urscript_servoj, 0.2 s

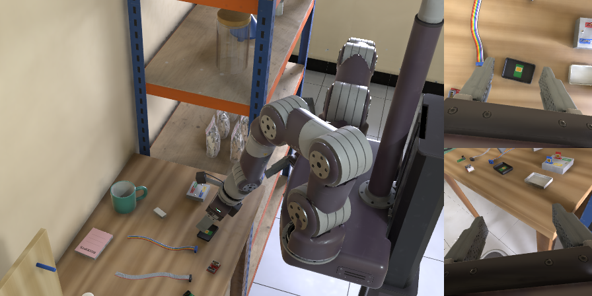R joints 89 77 23 121 -111 -45 139, 208 -196 851, 65 67 -36, 72 -69 1, 94. L joints -39 -10 96 76 71 -16 141, 354 20 872, 45 -4 -89, -10 -99 -1, 66. Torso joints 764. Camera 19 1030 2032, 22 -73 -65, -95 -31 3
servoj([1.5470, 1.3508, 0.3962, 2.1055, -1.9427, -0.7909, 2.4206]) # right
rq_move(0) # right
servoj([-0.6891, -0.1672, 1.6807, 1.3207, 1.2320, -0.2763, 2.4556]) # left
rq_move(76) # left
set_torso([0.764])

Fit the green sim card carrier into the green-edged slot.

servoj([1.5472, 1.3517, 0.3950, 2.1046, -1.9447, -0.7915, 2.4231]) # right
servoj([-0.6869, -0.1652, 1.6801, 1.3184, 1.2324, -0.2719, 2.4532]) # left
